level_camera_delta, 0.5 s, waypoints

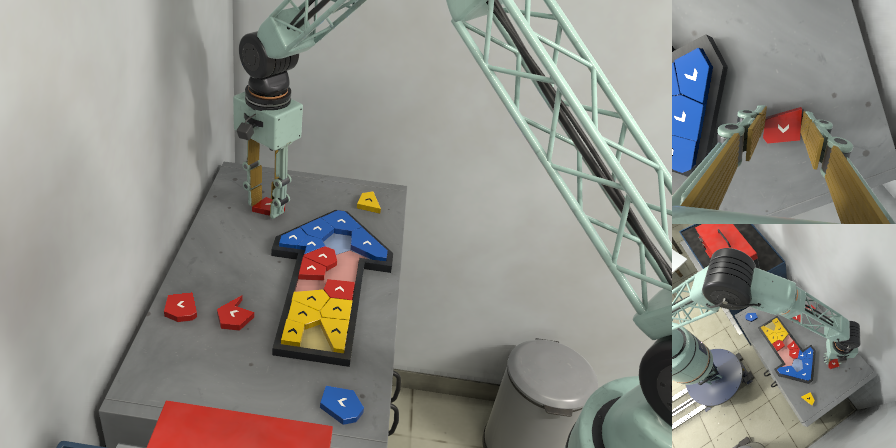R -87 850 1202, 0 100 0, -77 0 64, 53. Base. Camera 886, 5 60 80, 100 -8 0

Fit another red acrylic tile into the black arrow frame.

R500475499500500500492 B500500500
